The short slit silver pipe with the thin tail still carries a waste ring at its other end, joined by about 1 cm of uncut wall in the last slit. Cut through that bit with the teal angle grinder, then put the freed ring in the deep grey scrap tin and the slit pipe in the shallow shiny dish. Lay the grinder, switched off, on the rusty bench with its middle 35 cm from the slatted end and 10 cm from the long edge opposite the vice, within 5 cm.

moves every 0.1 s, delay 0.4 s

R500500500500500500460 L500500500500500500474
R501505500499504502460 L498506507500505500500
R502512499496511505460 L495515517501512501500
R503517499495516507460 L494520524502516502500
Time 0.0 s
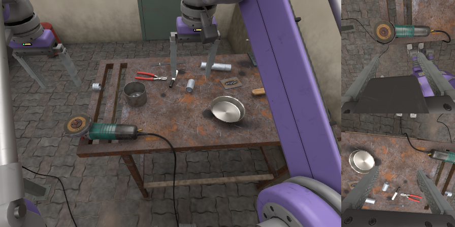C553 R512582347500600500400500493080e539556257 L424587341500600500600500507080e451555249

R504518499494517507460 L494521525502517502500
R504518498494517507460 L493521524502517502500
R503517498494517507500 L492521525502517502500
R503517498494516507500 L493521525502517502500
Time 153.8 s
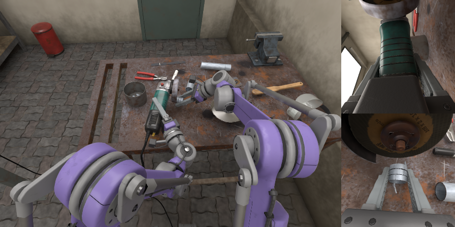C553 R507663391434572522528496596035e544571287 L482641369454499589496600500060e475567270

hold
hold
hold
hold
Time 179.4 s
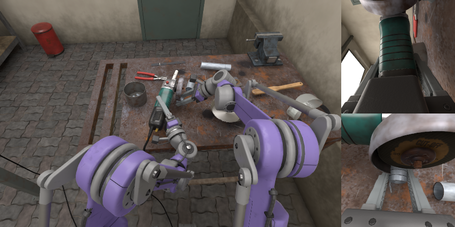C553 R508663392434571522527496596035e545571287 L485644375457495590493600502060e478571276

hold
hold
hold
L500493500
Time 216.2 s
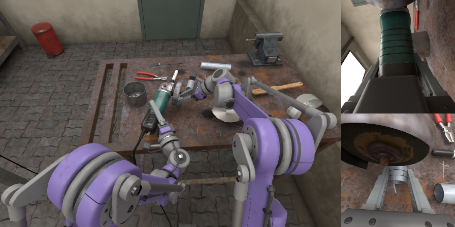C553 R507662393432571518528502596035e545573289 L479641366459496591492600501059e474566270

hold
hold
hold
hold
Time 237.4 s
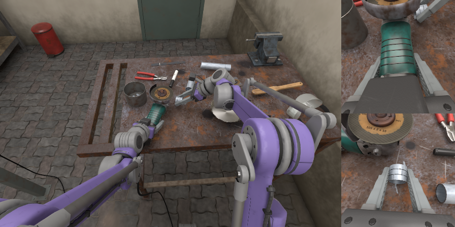C553 R506663392432571518528502596035e544573289 L482663365524560576595500469060e456556251

hold
hold
hold
hold
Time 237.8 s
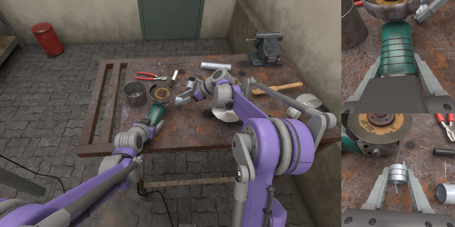C553 R506663392432571518528502596035e544573289 L482663365524560576595500469060e456556251

hold
hold
hold
hold
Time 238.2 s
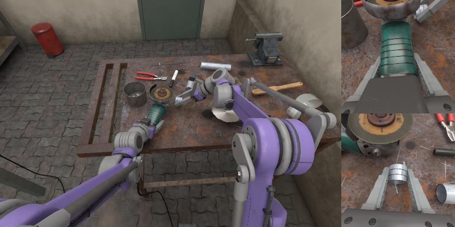C553 R506663392432571518528502596035e544573289 L482663365524560576595500469060e456556251

hold
hold
hold
hold
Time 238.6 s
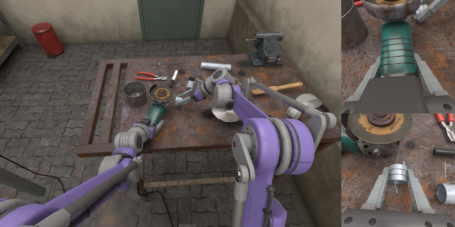C553 R506663392432571518528502596035e544573289 L482663365524560576595500469060e456556251

hold
hold
hold
hold
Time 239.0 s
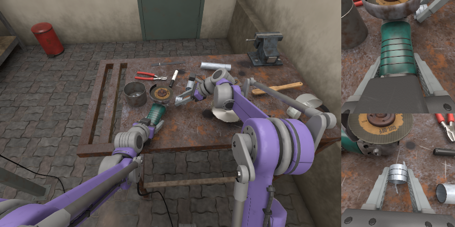C553 R506663392432571518528502596035e544573289 L482663365524560576595500469060e456556251

hold
hold
R500501500 L500496500
R500500499499500500500 L500493501500500501500
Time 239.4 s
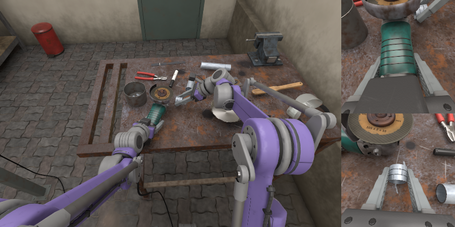C553 R506663392432571518528502596035e544573289 L482663365524560576595500469060e456556251

R500499498494500501500 L500488502503500507500
R500499498489500502510 L500485502506500513500
R501499499492500502507 L500484502507501515500
R501499499498500501500 L500481501507501515500
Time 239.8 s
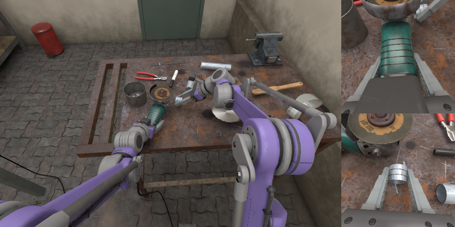C553 R506663392433572518528502596035e544572289 L482663365524561575595500469060e456555250

R500499499506500499500 L500481501507500516500
R500498500512500497500 L500484501507500516500
R500498500514500496500 L501486502507501516500
R500499500513500496460 L500486503507501516500
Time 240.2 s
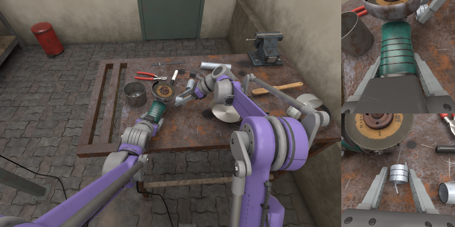C554 R512666391431571510527513595042e550578291 L487661366510561579593523470060e461558245

R500500499508500497460 L500487503507500515500
R500500499502500499490 L500488502506500515500
R500500499500500500490 L501488502506501516500
R500500500500500500490 L501488502506501516500
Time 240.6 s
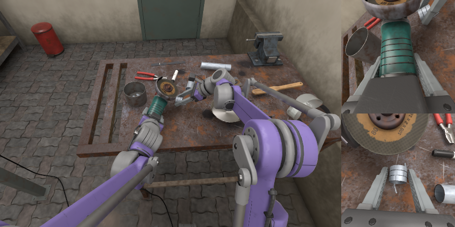C553 R507662392434572524528494596035e544570286 L481652368495555584583548473060e456554244

L500489502506500516500
R500500499 L500489502506499516500
L501489502506500516500
R500500499499500501500 L500490502506500516500
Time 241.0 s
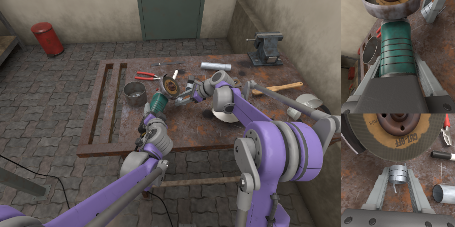C553 R507662391435572525528491596035e544570285 L481648369484546587569569477060e458555247

R500500499494500502500 L500491501506500516500
R500500499490500503500 L501492502506500516500
R500501500493500502500 L502492502506500516500
R500503500 L501493502506500516500
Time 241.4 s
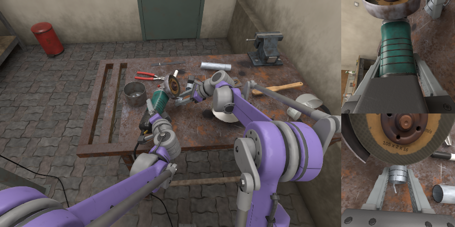C554 R512665392435572525527492596035e549573285 L487648370474535590552584482060e466559251

R500505499 L501493502506500515500
R500506499 L501494502506500515500
L502495503506500516500
L502496502506500515500
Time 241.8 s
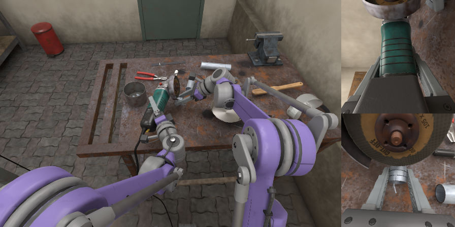C554 R512665392433572518527502596035e550575288 L487646372466519592526596490060e472563260

L501496501504500509500
hold
L500497500
hold
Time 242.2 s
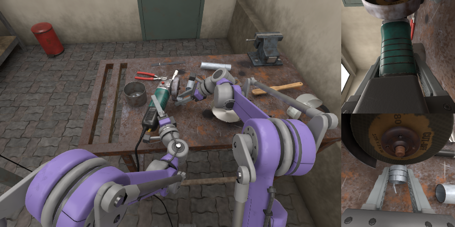C553 R506662392432571519528501596035e544572288 L482641373464505593505600497060e470563266

hold
L500497500502500499500
hold
hold
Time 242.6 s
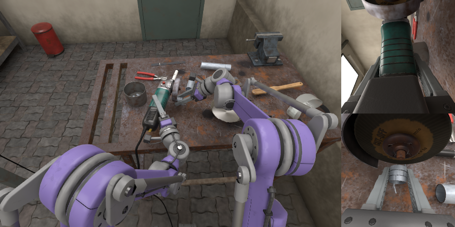C553 R507662392432571519528501596035e545572288 L482641373464501593499600498060e472565269

hold
hold
hold
hold
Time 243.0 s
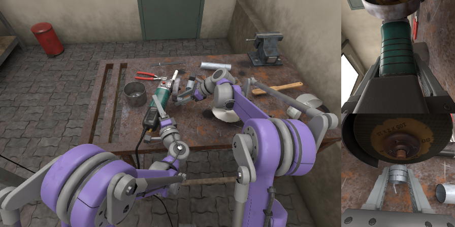C553 R507662392432571519528502596035e544572288 L482641373464501593500600499060e472565269

hold
hold
hold
hold
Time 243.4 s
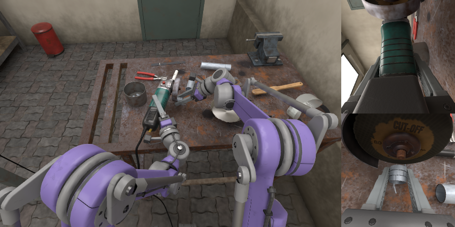C553 R507662392432571519528502596035e544572288 L482641373464501593500600499060e472565269

hold
hold
hold
hold
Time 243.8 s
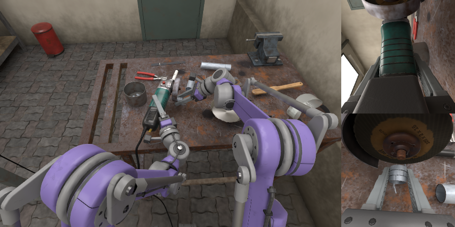C553 R507662392432571519528502596035e544572288 L482641373464501593500600499060e472565269

hold
hold
hold
hold
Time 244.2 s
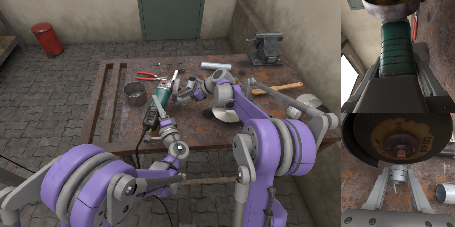C553 R507662392432571519528502596035e544572288 L482641373464501593500600499060e472565269

hold
hold
hold
hold
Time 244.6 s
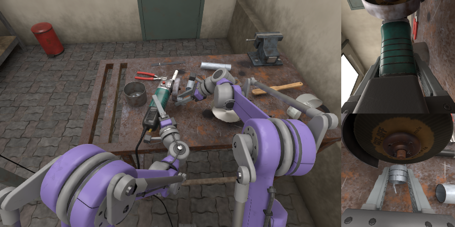C553 R507662392432571519528502596035e544572288 L482641373464501593500600499060e472565269

hold
hold
hold
hold
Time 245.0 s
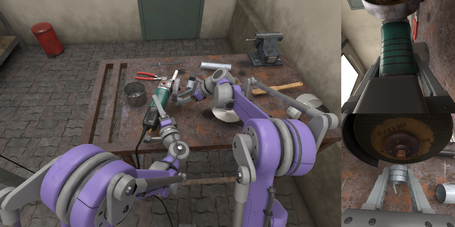C553 R507662392432571518528502596035e544572288 L482641373464501593500600499060e472565269

hold
hold
hold
hold
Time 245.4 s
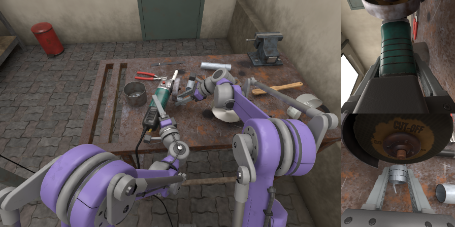C553 R507662392432571518528502596035e544572288 L482641373464501593500600499060e472565269

hold
hold
hold
hold
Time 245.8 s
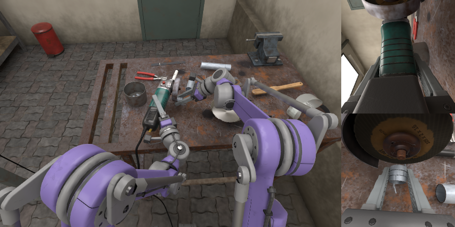C553 R507662392432571518528502596035e544572288 L482641373464501593500600499060e472565269

hold
hold
hold
hold
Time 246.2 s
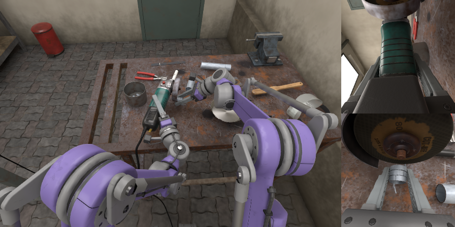C553 R507662392432571518528502596035e544572288 L482641373464501593500600499060e472565269

hold
L502500497501500500500
L504503495502500501500
L504503496
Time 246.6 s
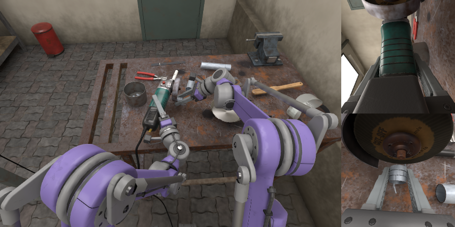C553 R507662392432571518528502596035e544572288 L482641373464501593500600499060e472565269

L501502499501500500500
R500506500 L500502500
L499502500
R500506501 L499500499
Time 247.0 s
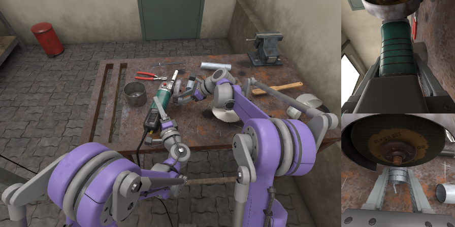C553 R507662392432571518528502596035e545572288 L483643372464499593498600500060e473566270

L499499498
hold
L500498499
hold
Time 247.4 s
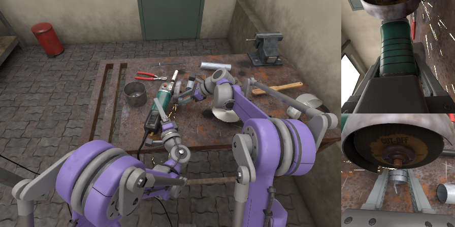C553 R506662391432571518528502596035e544572289 L483644371464499593498600500061e475567272

R501506501 L500498499
L500498499
L500498499
R501506502
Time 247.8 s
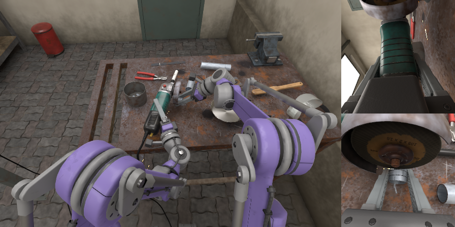C553 R506663391432571517527503596036e544572289 L483644371464500593498600500061e475567272

L500498499
hold
L500498499
R500506502 L500498499
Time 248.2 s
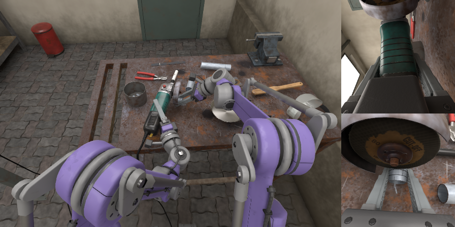C553 R506663391432571517527503596035e545572289 L483645370464500593498600499061e475567272

hold
L499497499
hold
L500498500
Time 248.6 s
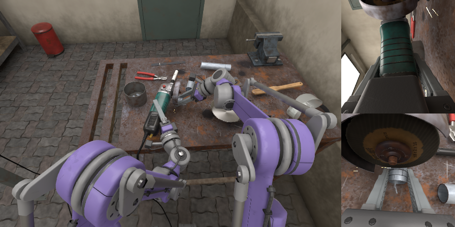C553 R506663391432571517527503596035e545572289 L483645370463499593498600500061e475567272

R500507502 L500498500
L500498499
L499498499
hold
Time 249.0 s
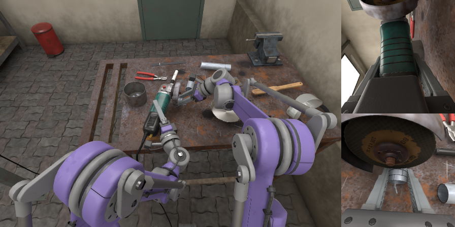C553 R506663391432571518528503596035e545572289 L483645369464500593498600499061e474567272

L500498500
L500498499
L500497499
L499493500
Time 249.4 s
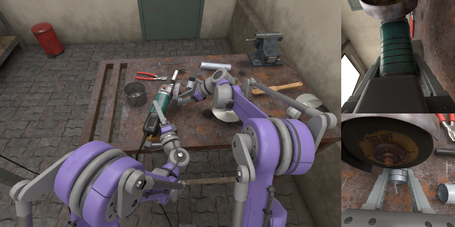C553 R506663391432571518528502596035e544572289 L482645369464500593498600499061e474567272

L499488501
L497489502
L496493502
L497496501
